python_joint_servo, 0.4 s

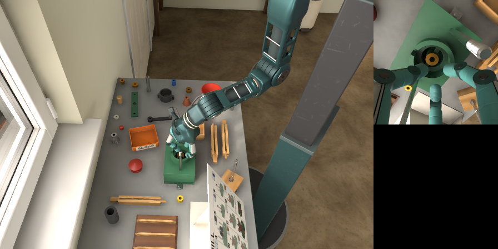R joints -72 -14 108 -25 -60 -141, 207 246 127, 3 0 -100, -77 -63 -2, 29, tips 0 -22 151, 19 11 153, -21 12 153. Torso joints 841. Base. Camera -158 759 1042, 36 -52 -78, -80 -60 3
arm.servo_j([-1.257, -0.252, 1.881, -0.440, -1.047, -2.468])
arm.gripper.move(0.029)
arm.move_thumb(0.000, -0.022, 0.151)
arm.move_index(0.019, 0.011, 0.153)
arm.move_middle(-0.021, 0.012, 0.153)
torso.move(0.841)
base.move(0.000, 0.000, 0.000)

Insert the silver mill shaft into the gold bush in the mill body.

arm.servo_j([-1.587, -0.251, 1.972, -0.689, -1.522, -1.878])
arm.move_thumb(0.000, -0.023, 0.152)
arm.move_index(0.019, 0.011, 0.152)
arm.move_middle(-0.020, 0.012, 0.153)
